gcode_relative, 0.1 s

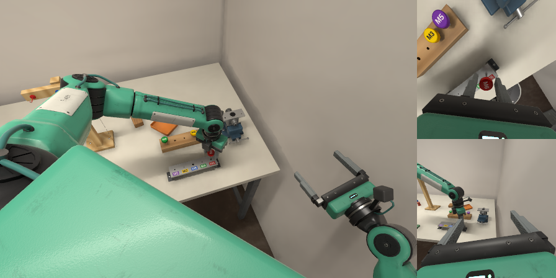R 505 -70 340, 60 78 -16, 79 -57 23, 110. L 539 270 91, 0 0 -100, -2 -100 0, 39. Camera 118 37 852, 51 29 -81, 50 -86 0

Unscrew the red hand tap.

T2 G91 G1 X0.4 Y-0.2 Z0.5 A-0.1 B-0.1 C-2.0 S34.9
